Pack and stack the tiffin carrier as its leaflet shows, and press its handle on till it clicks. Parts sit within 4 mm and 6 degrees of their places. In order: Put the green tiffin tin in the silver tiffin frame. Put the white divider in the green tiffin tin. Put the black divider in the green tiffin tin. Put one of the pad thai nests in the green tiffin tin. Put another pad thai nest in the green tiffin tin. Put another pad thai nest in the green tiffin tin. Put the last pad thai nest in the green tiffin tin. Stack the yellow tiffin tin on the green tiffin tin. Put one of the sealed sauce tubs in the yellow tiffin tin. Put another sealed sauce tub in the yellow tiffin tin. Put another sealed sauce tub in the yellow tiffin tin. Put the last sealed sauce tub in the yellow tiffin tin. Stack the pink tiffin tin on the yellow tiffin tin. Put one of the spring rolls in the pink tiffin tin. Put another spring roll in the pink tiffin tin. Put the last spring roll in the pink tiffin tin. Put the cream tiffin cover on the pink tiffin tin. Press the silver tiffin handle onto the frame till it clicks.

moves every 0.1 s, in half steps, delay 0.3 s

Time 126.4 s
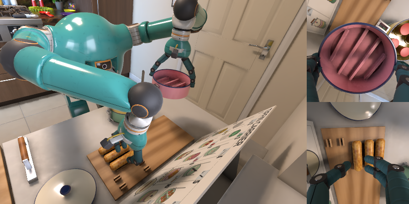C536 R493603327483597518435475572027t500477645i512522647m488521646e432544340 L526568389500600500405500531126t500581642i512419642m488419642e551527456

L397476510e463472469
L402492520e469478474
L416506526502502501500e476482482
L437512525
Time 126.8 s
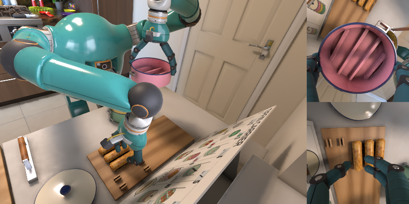C536 R493603327483597518435475572027t500477645i512522647m488521646e432544340 L505558388501600500405501531126t500581642i512419642m488419642e543519448

L459512520
L480506512
L495500503
hold
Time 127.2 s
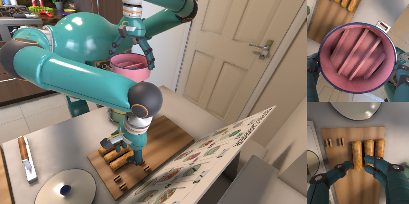C536 R493603327483597518435475572027t500477645i512522647m488521646e432544340 L487558392501600500405501532126t500581642i512419642m488420642e538515444

hold
R497514503 L500514500499500502500
R496530505500498500500 L500530500496502502500
R495540506 L503538500
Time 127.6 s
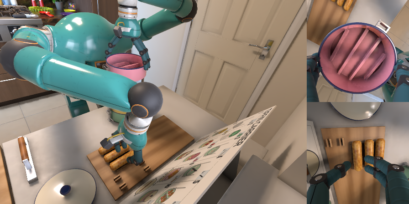C536 R493603327483597518435475572027t500477645i512522647m488521646e432544340 L484559394500600500405500532126t500581642i512419642m488420642e537515443

R495538509 L502538501
R495534506 L500540500t500465509i500529509
R496524505 L498542499
R497512503 L499550502
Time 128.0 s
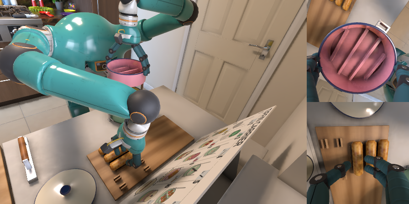C536 R493609328483597518434475571027t500477645i512522647m488521646e431546339 L485566393499600499406500533126t500581642i512419642m488420642e539518443

R499504502 L499554502e508520496
L499544502499500502500e506512500
L498530499e504512498
Re502494501 L500520500
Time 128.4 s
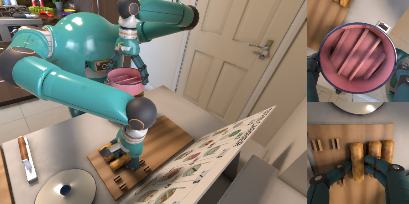C536 R492613329483597518434475571027t500477645i512522647m488521646e430549338 L484576394499600499406500533126t500581642i512419642m488420642e541523442

L500518500
L500510500
L499504502
hold
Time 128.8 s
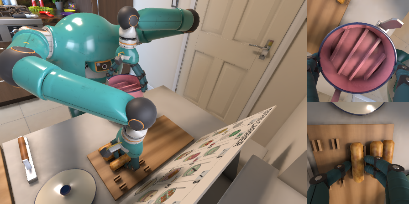C536 R492614329483597518434475571027t500477645i512522647m488521646e430549338 L484582394499600498406500533126t500581642i512419642m488420642e542526441

hold
R500498500t500504500i500496500m500496500 L500500500t500474508i500522507m500522507
R500496500t500505500i500495500 Lt500492503i500507503m500507503
Ri500495500m500495500 Lt500501500i500499500m500499500
Rt500499500i500498500m500495500 L500498500t500502499i500498499m500498499
Rt500503499i500498499m500498499 L499488502t500502499i500497498m500497498
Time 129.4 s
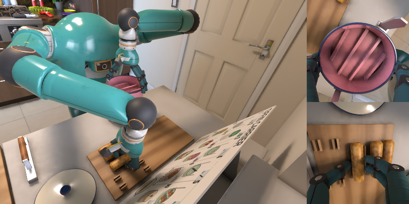C536 R492613329483597518434475571026t500478645i512521647m488521646e430548338 L484584394499600498406500533126t500581641i512419642m488419642e542526441

Rt500507497i500496498m500497498 L499476502t500503498i500496497m500496497
Rt500511496i500494497m500496498 L503464503t500509493i500490493m500490493
Rt500509497i500494498 L508456506t500508494i500493495m500493495
Rm500495498 L520456517t500505497i500497498m500497498
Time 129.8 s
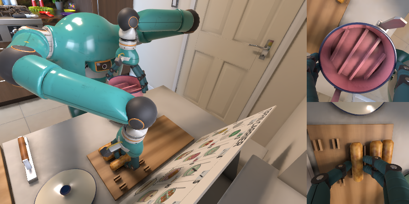C536 R492613329483597518434475571022t500479646i512518647m488517647e430548338 L484583394499600498406500533126t500584640i512417641m488417641e542526441

L534462528501500498500
R500496500i500494498m500494498 L546474542
R500492500m500495499 L558486552t500499500e537500568
R500490500 L569500558503500500500e541506579
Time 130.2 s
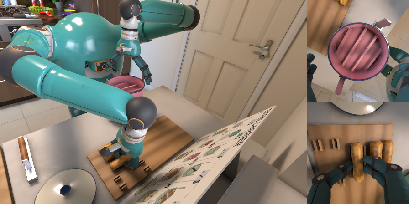C536 R492613329483597518434475571018t500482645i512517646m488517646e430548338 L486574395499600498406500533126t500592634i512409636m488409636e543522445

R500486503 L572510561
R500470506498500499500 L567520557
R498452512495500496500 L560524550501500498500m500499500
R498432527492502491500 L547520537
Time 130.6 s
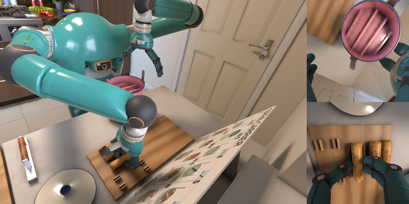C536 R492612329483597518434475571017t500483645i512516646m488517646e430547338 L498571406499600499406500533126t500592635i512410636m488410636e550522459

R497416544489502488500 L532514524
R494412563489502488500 L514508512
R492416574488500490500
R491422582486500488500e470438511 L500500500
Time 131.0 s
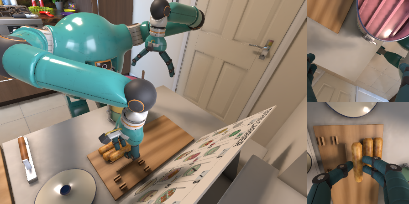C536 R492604331485598516434478572017t500483645i512516646m488516646e426541338 L510575416500600499406500533126t500591635i512410636m488409636e557527474

R492428587488502487500
R491438594489502488500
R490448599489502488500
R490462604488500490500
